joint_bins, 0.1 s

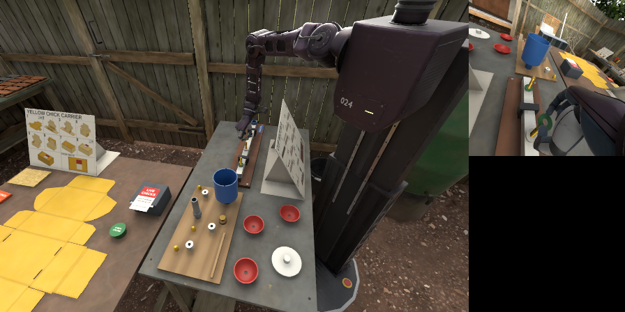R joints 30 86 -126 79 63 47 25, 139 -465 126, -4 21 -98, 98 19 0, 11, tips 14 22 91, 15 54 91, 5 38 53, -9 35 47, -18 35 43. Torso joints 850. Base. Camera 628 252 758, -38 -66 -65, -85 52 -3

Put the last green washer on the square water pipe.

127 126 128 125 130 129 128 0 128 128 128 128 128 128 128 128 128 128 128 128 128 128 128 128 128 128 128
